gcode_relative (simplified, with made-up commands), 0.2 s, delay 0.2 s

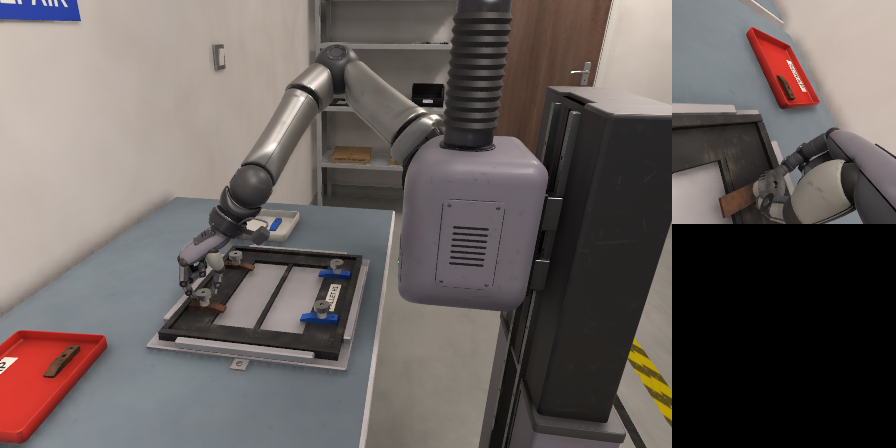R 457 -35 42, 0 0 -100, 88 47 0, 10, tips 13 24 104, 13 55 105, 6 37 53, -9 36 47. Base. Camera 124 589 458, 15 -91 -40, -99 -16 0

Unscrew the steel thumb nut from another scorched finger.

G91 G1 X0.0 Y0.0 Z0.0 A0.0 B0.0 C-3.3 S10.4
M100 (thumb) -0.8 -9.2 2.1
M100 (index) -1.0 9.2 2.1
